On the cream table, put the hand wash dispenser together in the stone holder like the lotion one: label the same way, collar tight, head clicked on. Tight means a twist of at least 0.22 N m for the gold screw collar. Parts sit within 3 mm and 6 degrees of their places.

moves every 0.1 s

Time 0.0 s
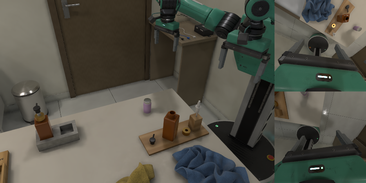C536 R535616501501600500432501573110e542576593 L581595401500600500432500573110e669554372

R502499500 L502499500
B501498503
B502494513
B504489525
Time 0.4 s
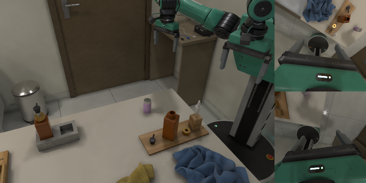C536 R534616498501600500430501571110e540576591 L583594399500600500430500571110e670554373

B506483537
B509477548
B510473558
B512470566
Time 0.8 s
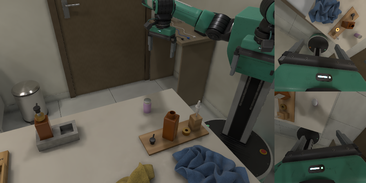C536 R527616480501600500420501560110e520576575 L590595390500600500420500560110e680554377

B513468571
B514466576
B514465578
B514466576
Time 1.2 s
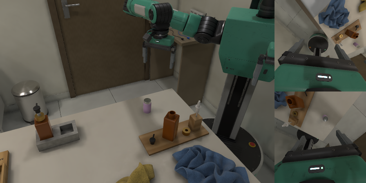C536 R522616453501600500408501540110e495576544 L604594379500600500408500540110e694554386

B514467573
B513469568
B511472561
B509477552
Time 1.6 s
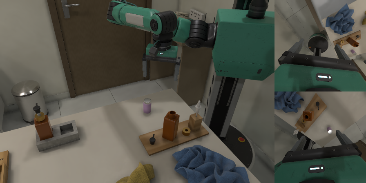C536 R523616428501600501402501521110e478576511 L618595373500600500402500521110e705554398

B507482541
B505486530
B503492518
hold
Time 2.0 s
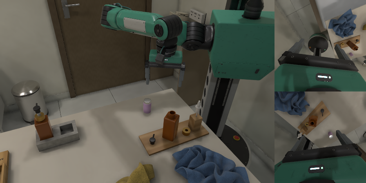C536 R525616419501600501401501513110e472576495 L624594371500600500401500514110e710554404

hold
hold
hold
hold
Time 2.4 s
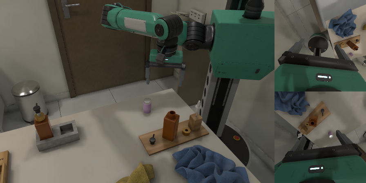C536 R525616419501600500401501514110e473576495 L624594371500600500401500514110e710554404

hold
hold
hold
R503502500500503500460
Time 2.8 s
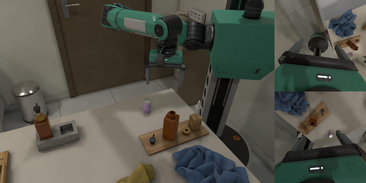C536 R525616419501600500401501514106e473576495 L624594371500600500401500514110e710554404

R505506499500508500460
R506508499500515500460
R506508499500522500474
R505507499500528500500
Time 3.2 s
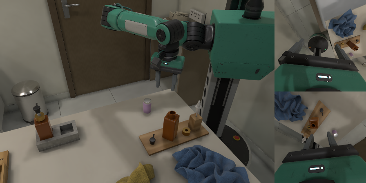C536 R527620418501600501408501539048e473576494 L624594371500600500401500514110e710554404

R505507499499532500500e502495497
R506508500499534500500e502494498
R506507500500534500500e501500495
R505507499500534500500e500505493
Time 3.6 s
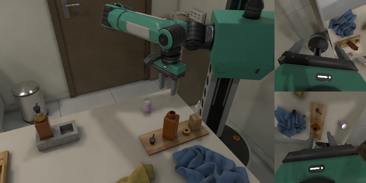C536 R529623418501600500438500579048e473576493 L624595371500600500401500514110e710554404

R504507499500534500500
R505508499500535500500
R506508500500535500500
R506508500500534501500
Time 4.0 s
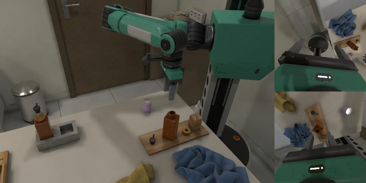C536 R530627417501600500486500599048e473576491 L624594371500600500401500514110e710554404

R505507499500534501500e500502493
R504507499499533500500
R504508499499530500500
R505508500500523500500
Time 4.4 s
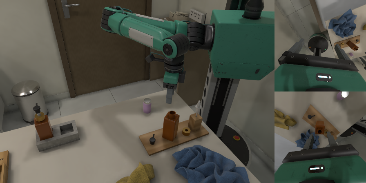C536 R532631416500600500531500595048e473577489 L624594371500600500401500514110e710554404

R505509500500517500500
R506513499500510500500
R507517498
R507520499e500508490
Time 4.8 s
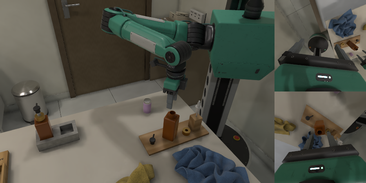C536 R534638415500600501543499590048e473578487 L624594371500600500401500514110e710554404

R505519499e499510492
R503513500
R501505501
R501501501
